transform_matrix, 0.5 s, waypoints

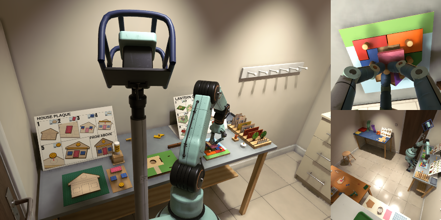R 333 -361 65, 0 0 -100, 54 84 1, 7, tips 0 -10 145, 11 6 145, -11 6 145. Base. Camera -640 329 893, 83 -29 -47, -30 -95 6
matrix: -0.845 0.535 0.003 0.333 0.535 0.845 0.004 -0.361 0.000 0.006 -1.000 0.065; gripper: 0.007; thumb: 0.000 -0.010 0.145; index: 0.011 0.006 0.145; middle: -0.011 0.006 0.145
base: 0.000 0.000 0.000

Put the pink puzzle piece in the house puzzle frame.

matrix: -0.845 0.535 0.010 0.332 0.535 0.845 0.009 -0.364 -0.004 0.014 -1.000 0.046; gripper: 0.000; thumb: 0.000 -0.004 0.143; index: 0.002 0.001 0.141; middle: -0.002 0.001 0.140
